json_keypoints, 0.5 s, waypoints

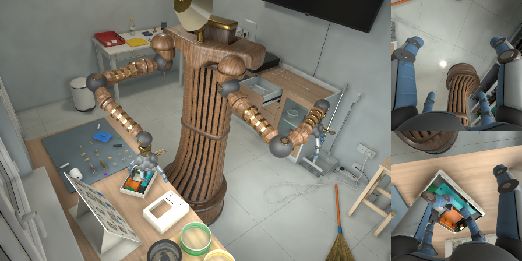R 550 34 69, 0 0 -100, 94 33 0, 29, tips 0 -24 178, 116 0 177, 1 25 178, -116 0 177. L -153 714 211, 0 -1 -100, 66 75 0, 195, tips 0 110 179, 110 0 179, 0 -110 179, -110 0 179. Base. Camera 1322 836 1279, -66 -42 -62, -58 82 6
{"right": {"points": [550.8, 34.0, 188.6, 527.0, 25.4, 68.7, 573.6, 41.9, 68.4], "thumb": [0.0, -24.1, 178.3], "index": [115.7, 0.1, 177.3], "middle": [0.6, 25.0, 178.1], "ring": [-115.6, 0.0, 176.8]}, "left": {"points": [-152.6, 714.8, 330.6, -81.5, 795.1, 210.2, -223.6, 633.2, 210.9], "thumb": [0.0, 109.7, 178.9], "index": [109.8, 0.0, 178.8], "middle": [0.0, -109.8, 178.8], "ring": [-109.8, 0.0, 178.8]}, "base": [0.0, 0.0, 0.000]}

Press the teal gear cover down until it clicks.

{"right": {"points": [551.7, 33.9, 179.2, 535.0, 27.7, 59.2, 567.3, 39.2, 59.1], "thumb": [0.0, -18.3, 176.3], "index": [116.4, 0.1, 176.7], "middle": [0.4, 18.0, 175.0], "ring": [-115.3, 0.0, 176.9]}, "left": {"points": [-152.8, 714.6, 330.6, -81.8, 795.0, 210.2, -223.9, 633.1, 211.0]}, "base": [0.1, -0.1, 0.000]}
